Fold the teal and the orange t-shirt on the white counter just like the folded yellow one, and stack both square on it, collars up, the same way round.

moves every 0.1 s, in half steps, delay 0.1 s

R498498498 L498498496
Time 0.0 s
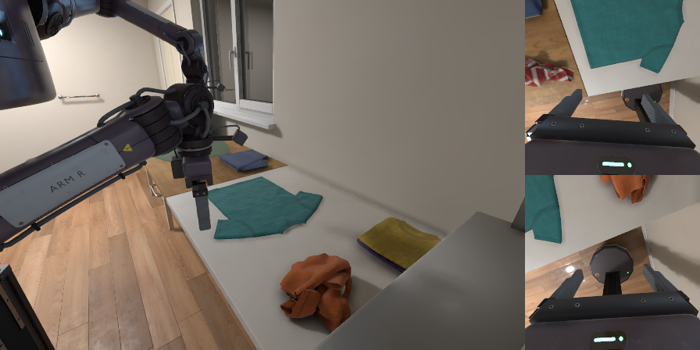C523 R467567355500600500530500405110e411540290 L442549468500600500530500405110e376443467

B502503502
B506509506
R500500500 B512518511
B518527517
B523536522
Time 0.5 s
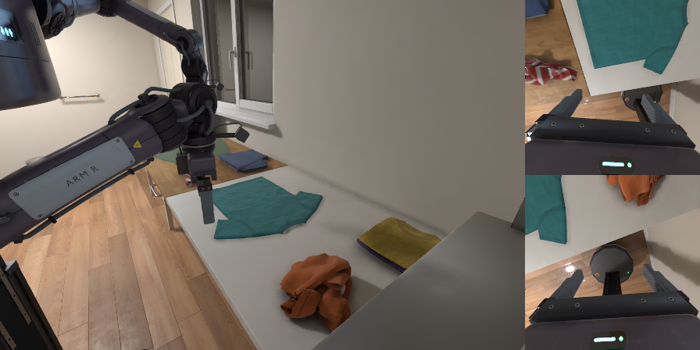C523 R468566362500600500532500405110e413540295 L440548474500600500532500405110e376443472

B527543526
L497502506 B530547529
B532551532
R495498494 B533553533
B533554533
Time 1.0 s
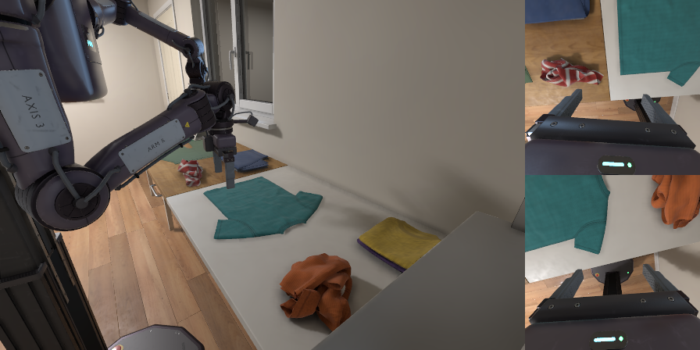C523 R472567403500600500542500409110e424540327 L432549511500600500542500409110e368443499

B533553533
B531550531
B529546528
B525540525
B521533521
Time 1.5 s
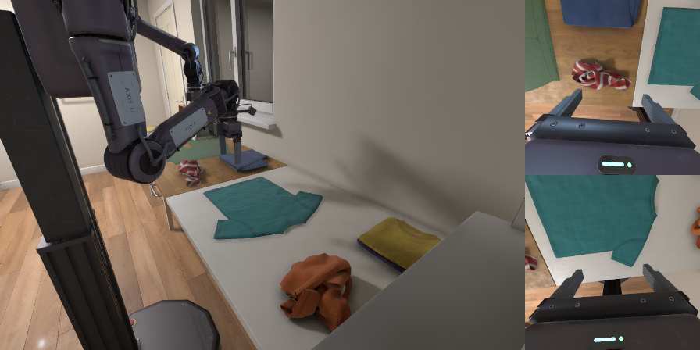C523 R471567446500600500553500415110e432540365 L418549549500600499552500415110e356443529

B516525516
B511516510
B505507505
hold
hold
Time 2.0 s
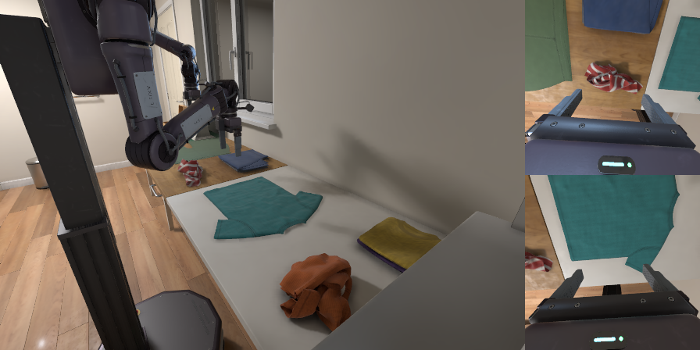C523 R469567461500600500557500418110e434540381 L412549562500600500556500417110e349443542

hold
hold
hold
hold
R500498496
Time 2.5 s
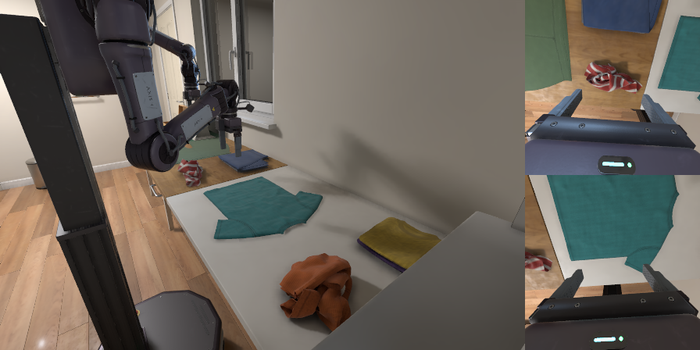C523 R469567461500600500556500417110e434540382 L412549561500600500556500417110e350443541

L498500496502504498500
L496504500504506496500
L494508505503506494500e486522501
L491514511505510493500e478526500
L487518515505512493500e474528498
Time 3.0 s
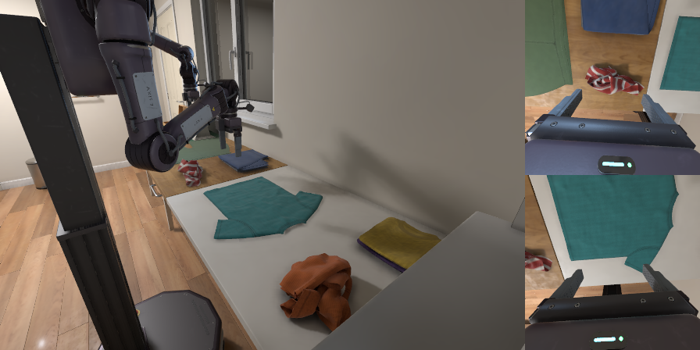C523 R469566460500600500556500417110e434540381 L411551562503600502552500415110e347445541

L487522515507512493500e474534498
L487524513509514491500e467542495
L485528511511518491500e463548491
L485532509511518493500e463554489
R500500496 L483538508514518495500
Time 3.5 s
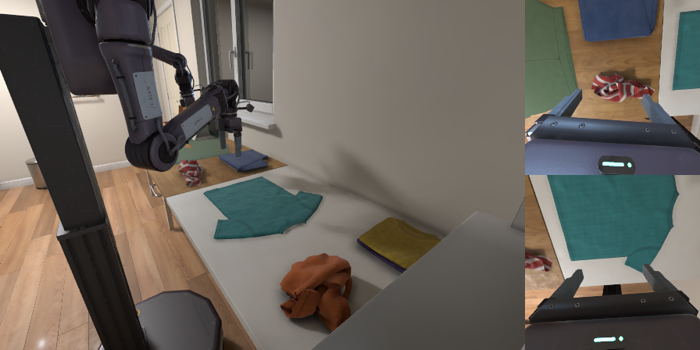C523 R469566460500600500556500417110e434540382 L408558567511599508539503408110e337457540

L482544506514520495500
L482546502514522497500e464570475
L484550495514522499500e467576471
L485552487514522501500e471580464
L488556479514524503500e476582460
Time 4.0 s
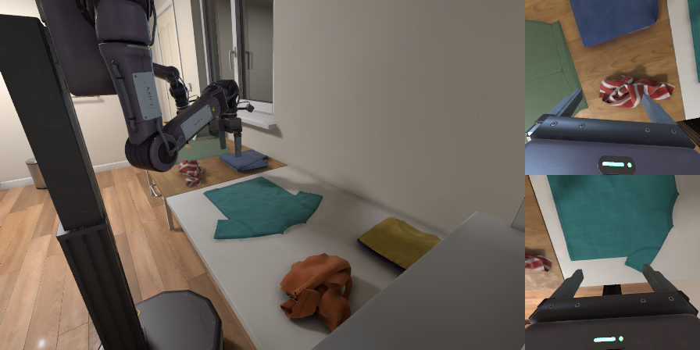C523 R469567460500600500556500417110e434541382 L404572569517597518521514403110e327476534

L491558471512524505500e482586453
L499558462511526507500e491590449
L504558453509526509500e499592444
L509558447507526511500e507590441
L515554440505528512500e515586438
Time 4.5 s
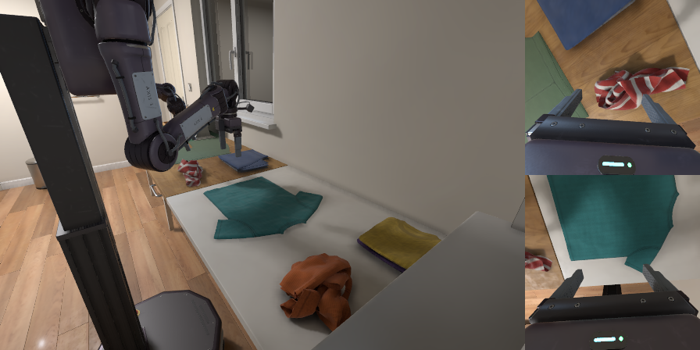C523 R469567460500600500556500417110e434540382 L403588559516596523496524403110e322500520

L522550434503530514500e520582434
L525546425501530514500e528576431
L533538421499530514500e534568433
L537534418497532512500e540564432
L541526418495532512500e544556434
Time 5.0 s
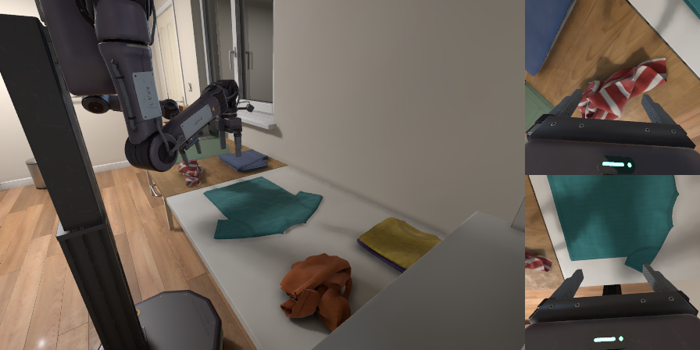C523 R469567460500600500556500417110e434540382 L410601540510597520466522409110e328521502

L541520416493532513500e546550436
L545512418493532511500e549542437
L545506422493530509500e549536439
L545498424491530509500e549528445
L542494428491528507500e548522450
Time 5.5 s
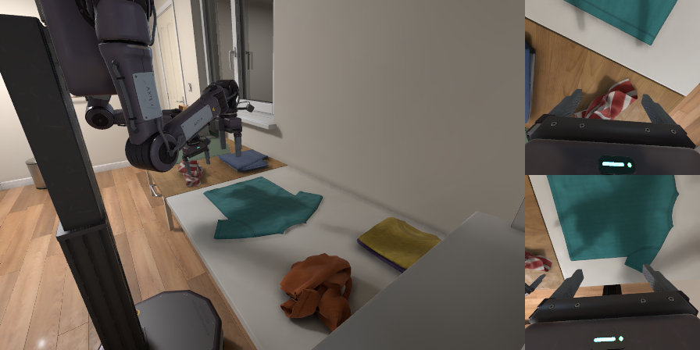C523 R469567460500600500556500417110e434541382 L422606518504599511438511422110e340534484

L538492434492526505500e542518454
L537490442492524505500e541516460
L534488449492522503500e539510464
L526488457494518503500e532506471
L521490466494516503500e526506476
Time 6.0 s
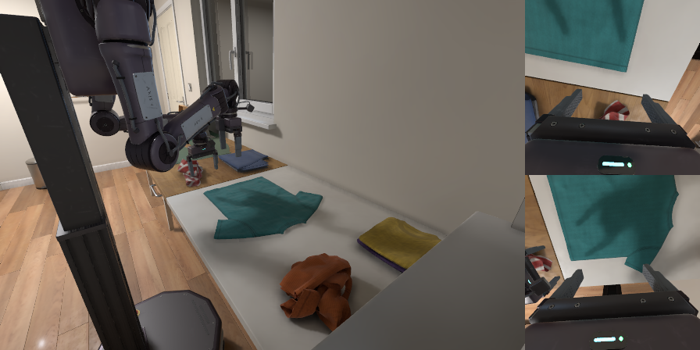C523 R469567460500600500556500417110e434540382 L432603502501600503422503438110e352538472

L516490474496512500500
L510492481498506500500
L505496490498504500500
hold
hold
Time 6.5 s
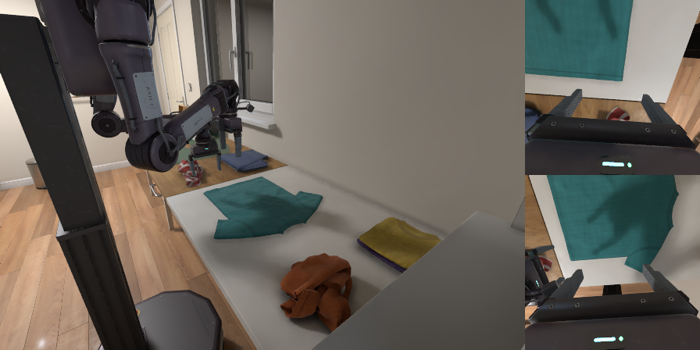C523 R469567460500600500556500417110e434540382 L435602497500600500417500445110e356539467

hold
hold
L498498496
hold
L498498496
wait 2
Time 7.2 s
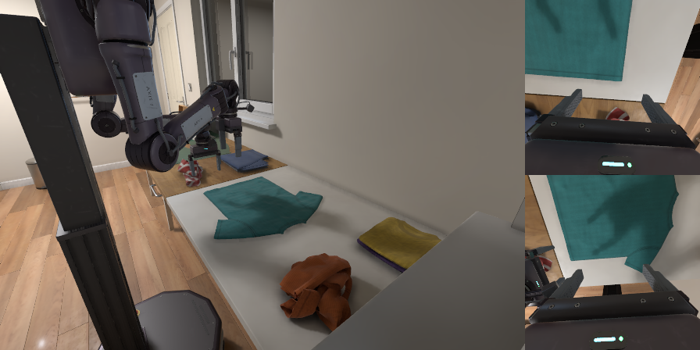C523 R469567460500600500556500417110e434540382 L435602497500600500417500445110e356539467

R510524481500500500460 L500504496500500500460
R521548462500500500460 L497508494502500500460
R522558454500502500460 L497510492502500500460
R520554454500502500460 L497510492
R516552458500502500460 L497510494500500500460
